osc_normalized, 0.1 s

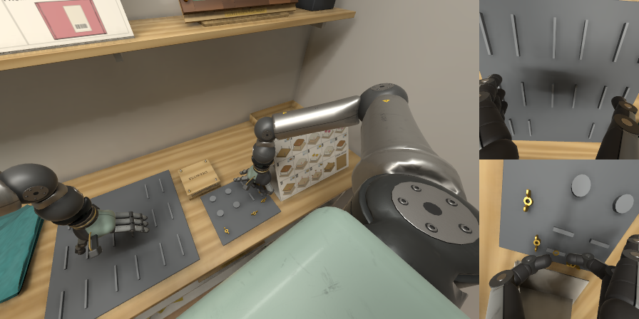R 402 -327 50, 0 1 -100, 95 33 0, 21, tips 0 -20 129, 23 102 130, 0 18 131, -23 102 129. L 491 184 106, 0 1 -100, 12 99 1, 126, tips 0 92 134, 23 -90 136, 0 -90 136, -23 -90 137. Base. Head -34 49. Camera 120 -45 693, 54 -37 -75, -56 -83 0

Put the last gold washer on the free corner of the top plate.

[-0.006, -0.032, -0.024, 0.000, 0.000, 0.000, 0.67, 0.000, 0.000, 0.000, 0.000, 0.000, 0.000, 0.000, 0.000, 0.000, 0.000, 0.000, 0.000, 0.001, 0.002, -0.001, 0.000, 0.000, 0.000, -1.00, 0.000, 0.000, 0.000, 0.000, 0.000, 0.000, 0.000, 0.000, 0.000, 0.000, 0.000, 0.000, 0.000, 0.000, 0.000, 0.000, 0.000]
